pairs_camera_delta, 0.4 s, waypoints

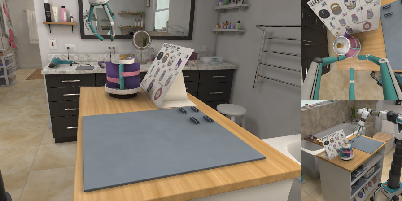R -188 -283 961, 11 76 64, -36 63 -69, 46, tips 0 -30 199, 25 15 199, -25 15 199. Base. Camera 1219, 3 -95 -32

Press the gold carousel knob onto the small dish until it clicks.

done
